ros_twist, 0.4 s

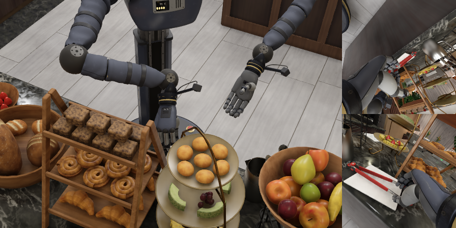R 580 -118 96, 32 8 -94, 84 -49 24, 27, tips 15 25 125, 21 67 126, 4 66 125, -12 66 122, -28 69 109. L 538 119 188, 67 -72 19, -7 19 98, 80, tips 15 0 124, 21 -95 125, 4 -95 125, -13 -95 121, -28 -95 107. Camera 1524 -438 1249, -67 22 -71, 30 95 1

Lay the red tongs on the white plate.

right_twist: {linear: {x: -0.094, y: -0.011, z: 0.144}, angular: {x: 0.10, y: 0.15, z: 0.00}}
right_gripper: {position: 0.024}
right_thumb: {thumb_x: 0.000, thumb_y: 0.000, thumb_z: 0.000}
right_index: {index_x: 0.000, index_y: 0.000, index_z: 0.000}
right_middle: {middle_x: 0.000, middle_y: 0.000, middle_z: 0.000}
right_ring: {ring_x: 0.000, ring_y: 0.000, ring_z: 0.000}
right_little: {little_x: 0.000, little_y: 0.000, little_z: 0.000}
left_twist: {linear: {x: 0.000, y: 0.000, z: 0.000}, angular: {x: 0.00, y: 0.00, z: 0.00}}
left_gripper: {position: 0.080}
left_thumb: {thumb_x: 0.000, thumb_y: 0.000, thumb_z: 0.000}
left_index: {index_x: 0.000, index_y: 0.000, index_z: 0.000}
left_middle: {middle_x: 0.000, middle_y: 0.000, middle_z: 0.000}
left_ring: {ring_x: 0.000, ring_y: 0.000, ring_z: 0.000}
left_little: {little_x: 0.000, little_y: 0.000, little_z: 0.000}
